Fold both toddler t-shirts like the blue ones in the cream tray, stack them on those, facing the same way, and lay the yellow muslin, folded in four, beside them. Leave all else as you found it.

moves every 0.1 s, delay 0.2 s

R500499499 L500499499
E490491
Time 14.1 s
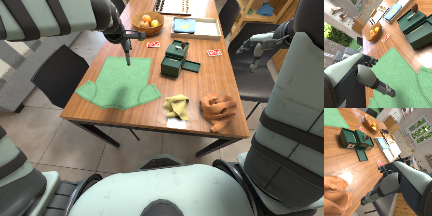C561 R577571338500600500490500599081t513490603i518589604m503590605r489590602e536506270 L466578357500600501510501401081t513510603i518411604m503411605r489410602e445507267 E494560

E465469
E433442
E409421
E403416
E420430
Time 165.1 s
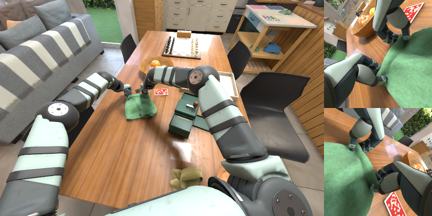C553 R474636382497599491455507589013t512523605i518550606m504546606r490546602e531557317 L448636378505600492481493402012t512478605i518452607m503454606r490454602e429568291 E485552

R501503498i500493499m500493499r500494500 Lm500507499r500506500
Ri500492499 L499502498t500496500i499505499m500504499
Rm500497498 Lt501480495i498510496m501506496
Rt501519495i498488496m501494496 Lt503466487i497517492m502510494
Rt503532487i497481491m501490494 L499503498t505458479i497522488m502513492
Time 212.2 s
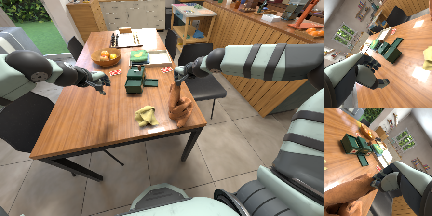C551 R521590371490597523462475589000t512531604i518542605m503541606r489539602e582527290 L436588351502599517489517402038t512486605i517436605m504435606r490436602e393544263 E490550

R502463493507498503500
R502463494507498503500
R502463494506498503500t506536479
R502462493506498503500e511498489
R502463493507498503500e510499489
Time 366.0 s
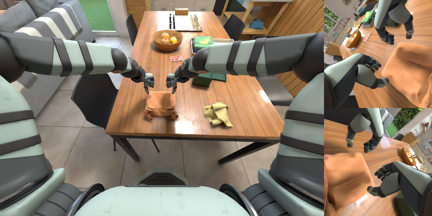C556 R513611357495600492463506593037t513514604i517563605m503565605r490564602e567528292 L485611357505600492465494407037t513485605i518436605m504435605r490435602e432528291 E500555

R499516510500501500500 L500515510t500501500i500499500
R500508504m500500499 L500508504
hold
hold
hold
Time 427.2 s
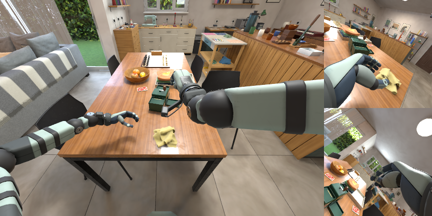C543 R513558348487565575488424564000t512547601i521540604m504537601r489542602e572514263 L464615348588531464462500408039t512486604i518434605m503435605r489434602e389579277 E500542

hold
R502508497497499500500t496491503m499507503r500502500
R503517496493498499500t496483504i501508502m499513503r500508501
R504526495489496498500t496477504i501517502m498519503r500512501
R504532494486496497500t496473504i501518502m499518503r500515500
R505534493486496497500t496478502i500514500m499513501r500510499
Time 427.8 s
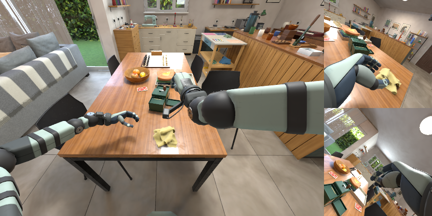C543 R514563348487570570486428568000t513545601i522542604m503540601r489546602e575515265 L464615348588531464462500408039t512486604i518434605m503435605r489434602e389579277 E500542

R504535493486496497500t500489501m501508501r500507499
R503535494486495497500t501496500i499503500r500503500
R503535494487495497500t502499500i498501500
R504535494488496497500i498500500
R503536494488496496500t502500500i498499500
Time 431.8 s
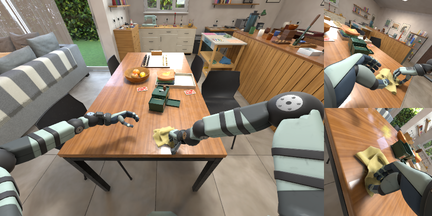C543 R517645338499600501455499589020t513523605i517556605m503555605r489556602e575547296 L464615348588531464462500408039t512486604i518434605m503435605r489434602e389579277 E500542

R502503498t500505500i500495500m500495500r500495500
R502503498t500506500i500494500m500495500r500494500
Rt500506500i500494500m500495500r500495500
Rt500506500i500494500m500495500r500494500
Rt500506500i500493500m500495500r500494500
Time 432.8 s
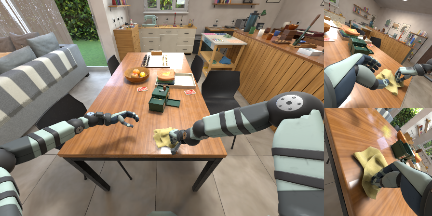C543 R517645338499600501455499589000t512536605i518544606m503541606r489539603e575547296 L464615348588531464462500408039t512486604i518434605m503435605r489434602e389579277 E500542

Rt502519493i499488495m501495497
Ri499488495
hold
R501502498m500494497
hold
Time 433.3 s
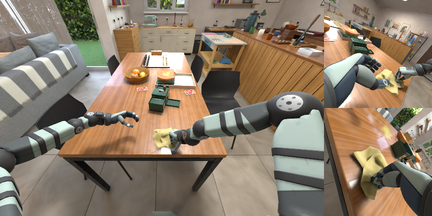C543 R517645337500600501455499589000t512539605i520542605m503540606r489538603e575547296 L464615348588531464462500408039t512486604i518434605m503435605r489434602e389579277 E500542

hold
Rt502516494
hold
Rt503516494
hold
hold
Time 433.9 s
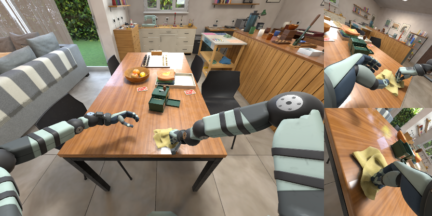C543 R517645338499600501455499589000t512541604i520541605m502539605r489538603e575547296 L464615348588531464462500408039t512486604i518434605m503435605r489434602e389579277 E500542

Ri497489495
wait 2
Ri495493497
R501502499
Rt502511495
Ri497490495
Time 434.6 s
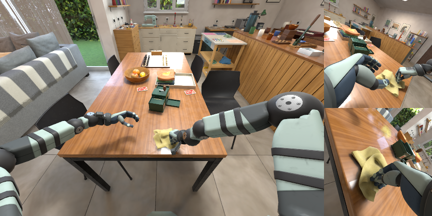C543 R517646337499600501455499589000t512545603i519540605m503538605r489538603e575547296 L464615348588531464462500408039t512486604i518434605m503435605r489434602e389579277 E500542

hold
hold
Ri498491496
hold
hold
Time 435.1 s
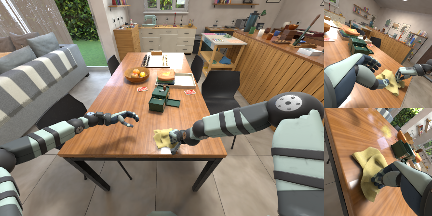C543 R517646338499600501455499589000t511545603i517540605m502538605r489538603e575547296 L464615348588531464462500408039t512486604i518434605m503435605r489434602e389579277 E500542

R502503499
hold
R502502499
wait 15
R501496499501500500500
R502491500501501501500
R501485500502502501500i501489495
R501480500503502501500
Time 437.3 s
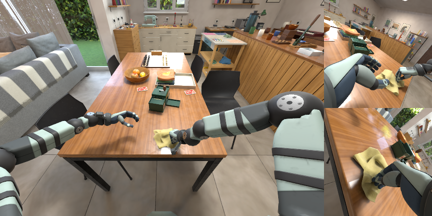C543 R517643337499600502456498590000t510546602i516542605m502539605r489538603e575546295 L464615348588531464462500408039t512486604i518434605m503435605r489434602e389579277 E500542

R501477500504501502500
R501478501504501502500i498491496
R501479500503502501500
R501478500503502501500t501493502i499503501m501503500r500504500
R500479500503501502500t501491503i500502500
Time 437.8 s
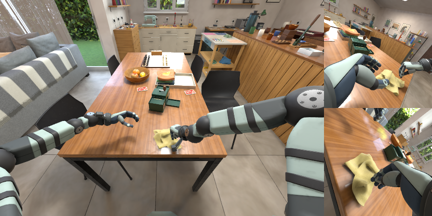C543 R517632338496600508459491591000t511546602i518540605m502538605r489538603e577539291 L464615348588531464462500408039t512486604i518434605m503435605r489434602e389579277 E500542

R501482500503501501500
R501486500502501501500t500491502i501501500
R501490500502501501500t499491502i501501501m500502501
R501495500
Rt498494501i501500501m500501501
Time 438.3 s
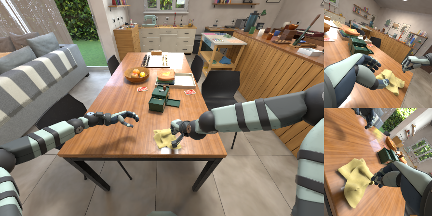C543 R517624339495599512460487591000t512545602i519541605m503540605r489542603e578535287 L464615348588531464462500408039t512486604i518434605m503435605r489434602e389579277 E500542

Rt498493501i501501500
Rt497491501i501502500m499502501
Rt497493501
Rt497495501i501502501m499502501
Rt497496501i502502501
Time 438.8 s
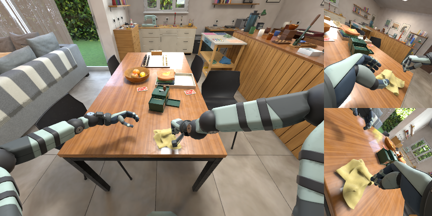C543 R517624339494599513460486591000t512543601i520539605m503539604r489542603e578535287 L464615348588531464462500408039t512486604i518434605m503435605r489434602e389579277 E500542

hold
Rt497496501
Rt496496501m500502501
Ri501502501
hold
Rt496496501
Ri501502501
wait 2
R503500497t496493501i502504501m500504501r500502500
R505502494t495483502i503511502m499512502r500510501
R507505492501499501500t495471502i502522503m498523503r500521501
R508507491502499501500t495469502i501523502m499526503r500523500
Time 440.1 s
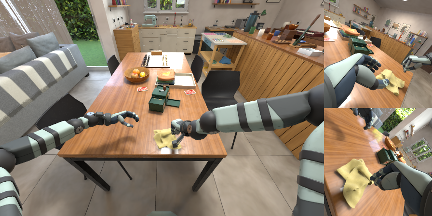C543 R518625338494599513460486591000t512542600i523543606m503541604r489545603e579535286 L464615348588531464462500408039t512486604i518434605m503435605r489434602e389579277 E500542

R509508490t499480501m501515500r500515499
R508507490501499501500t501491500i499509499m501508498
R506508491501499501500t502497501i498503499
R506509492t502500501
R505509493501500500500t502501501i497500499m501500500
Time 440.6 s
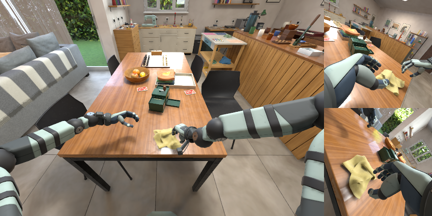C543 R522629333493599515459483590042t509512603i522567607m502566605r489566602e584538286 L464615348588531464462500408039t512486604i518434605m503435605r489434602e389579277 E500542

R504510494t502501501i497499499
R504510494e506512504
R503511495i498500499e506512505
R502511495t501500500
R502512496i499500500
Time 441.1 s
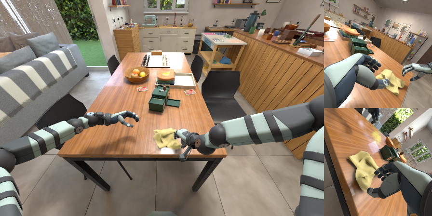C543 R524634331493599516459483590040t511513604i519566606m503565605r489566602e587542288 L464615348588531464462500408039t512486604i518434605m503435605r489434602e389579277 E500542

R501513497t501501500
R501513499
R501511500
R500510499
R500508499
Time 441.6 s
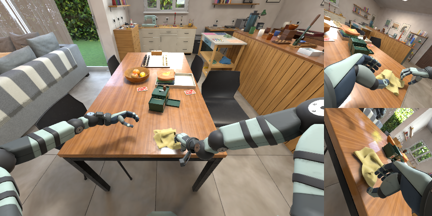C543 R524642330493599516459483590040t512513604i518566606m503565605r489566602e587548291 L464615348588531464462500408039t512486604i518434605m503435605r489434602e389579277 E500542

R500505499
hold
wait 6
R500499500t501503501i499495500m500496500r500496500
R499499501t501505501i499494500m500495500r500494500
R499499501i500493499m500495500
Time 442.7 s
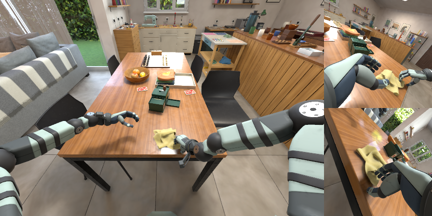C543 R524644330493599516459483590039t512513604i518566606m503565605r489566602e587550292 L464615348588531464462500408039t512486604i518434605m503435605r489434602e389579277 E500542

R499500501t500505500i500493500m500495500r500494500
R499500502t500506500i500493500m500495500r500494500
R499500502500500501500i500495500m500495500r500494500
R499500502t500506500i500493500m500495500r500494500
R500500502t500506500i500494500m500495500r500494500
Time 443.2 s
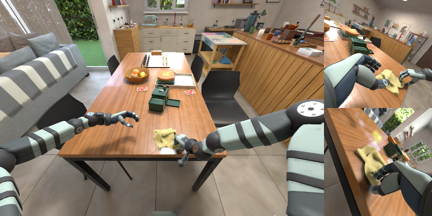C543 R523644331493599516459483590023t513521605i517555606m503557605r489557603e586550293 L464615348588531464462500408039t512486604i518434605m503435605r489434602e389579277 E500542

R499499502t500506500i500494500m500495500r500494500
R499499501t500506500i500493500m500495500r500494500
R499500501t500506500i500493500m500495500r500494500
R500500501t500506500i500493499m500495500r500494499
R500500501t500507500i500492498m500495500r500494499
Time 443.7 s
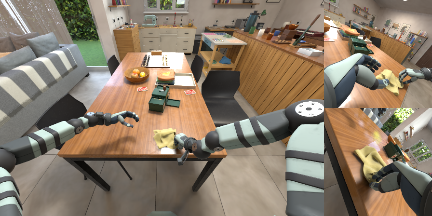C543 R522644333492599515459483590007t513529605i518547606m504550605r489548603e585550293 L464615348588531464462500408039t512486604i518434605m503435605r489434602e389579277 E500542

Rt500507499m500494499r500494500
R500500500t500509499m500494500r500495500
Rt500505498i499498499m500494499
Rm500494499
Rt501511497i499494498m500496498
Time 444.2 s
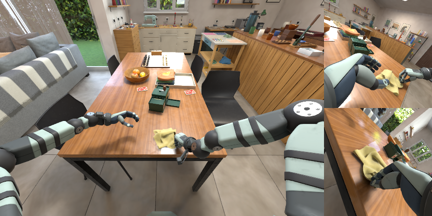C543 R522645333492599516459483590000t512532606i518542606m503544606r489540602e585550293 L464615348588531464462500408039t512486604i518434605m503435605r489434602e389579277 E500542

Rt501517496i499491497m500496498
Rt502523493i499489496m501495497
Ri499488495m501494497
Rt502522492
Ri497488495m500493497
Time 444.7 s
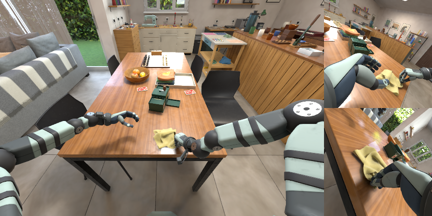C543 R522645333492599515459483590000t513534606i519542606m503542606r489539602e585550293 L464615348588531464462500408039t512486604i518434605m503435605r489434602e389579277 E500542

hold
hold
hold
hold
hold
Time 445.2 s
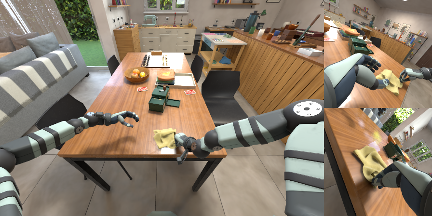C543 R522644333492598516459483590000t510536605i515541605m502541606r489539602e585550293 L464615348588531464462500408039t512486604i518434605m503435605r489434602e389579277 E500542

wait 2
R500496499501500500500
R500492500
R500487501502500501500
R500485501
R500484501502500501500
R499483501502501501500
R499484501502501501500m502495497
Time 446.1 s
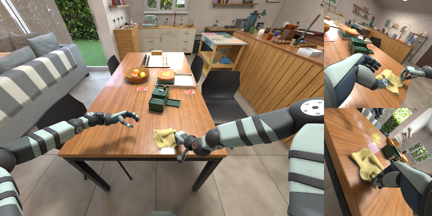C543 R522638334491598518459480589000t510536605i515540605m502541606r489539602e586546291 L464615348588531464462500408039t512486604i518434605m503435605r489434602e389579277 E500542

R499484500502500500500
R500485500502500500500
R500487501
R500490501501501501500
R501492500
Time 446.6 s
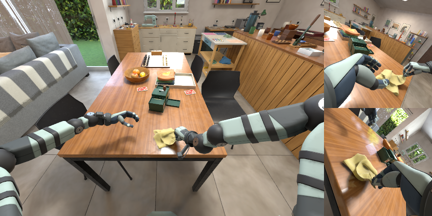C543 R521631335491597521460477589000t510536605i515540605m503541606r489539602e586541288 L464615348588531464462500408039t512486604i518434605m503435605r489434602e389579277 E500542

R501495499501500500500
hold
hold
hold
R499495501501500501500
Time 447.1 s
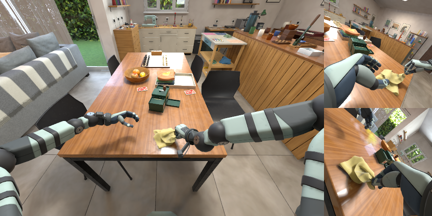C543 R521628335490597522461476589000t510536605i515540605m503541606r489539602e586540287 L464615348588531464462500408039t512486604i518434605m503435605r489434602e389579277 E500542

R498488503502501501500e501498498
R496481505503502501500
R495477505504502502500
R495476506505502502500
R496476506505502502500
R496476505505502502500
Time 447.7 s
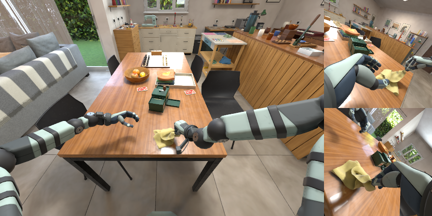C543 R519620338488595528463470588000t510536605i515540605m503541606r489539602e585535284 L464615348588531464462500408039t512486604i518434605m503435605r489434602e389579277 E500542

R496475505505502502500
R496475505506502502500
R496476505506502502500
R496475504506502502500
R497475504506503502500
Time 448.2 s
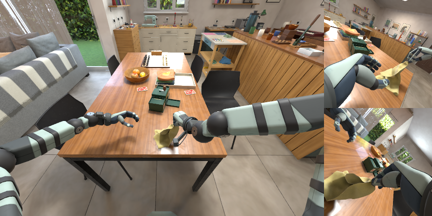C543 R517607342486592537468460586000t510535605i515540605m503541606r489539602e582529280 L464615348588531464462500408039t512486604i518434605m503435605r489434602e389579277 E500542

R498475504506503502500
R498475504506503503500
R498475504506503502500e498495495
R498475503507502502500e497495495
R498475503507502502500e496493493
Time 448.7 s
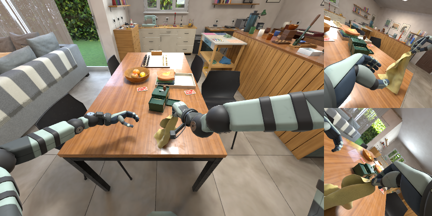C543 R515594345485587547474450583000t510535605i515540605m503541606r489539602e580524276 L464615348588531464462500408039t512486604i518434605m503435605r489434602e389579277 E500542

R498475502507503502500e494492493
R498475502507503502500
R499475502507503502500
R499475502508503502500
R499475502508503502500
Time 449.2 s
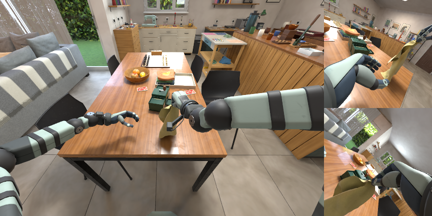C543 R513580347484579559480439577000t510535605i515540605m503541606r489539602e577520271 L464615348588531464462500408039t512486604i518434605m503435605r489434602e389579277 E500542

R499475502508504502500
R499475502508504502500
R499477501507503501500
R500479501506503501500
R501483500506502501500
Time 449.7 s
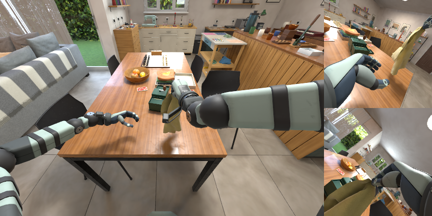C543 R512566349486570570486428568000t510535605i515540605m503541606r489539602e573516267 L464615348588531464462500408039t512486604i518434605m503435605r489434602e389579277 E500542

R501488500505501501500
hold
R501498499
hold
hold
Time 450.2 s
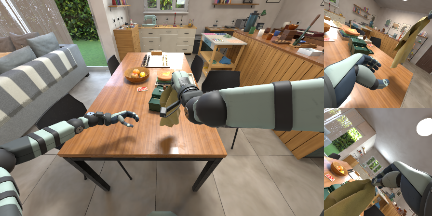C543 R512560350486564576489423563000t510535605i515540605m503541606r489539602e571514266 L464615348588531464462500408039t512486604i518434605m503435605r489434602e389579277 E500542

hold
hold
R502500499
hold
hold
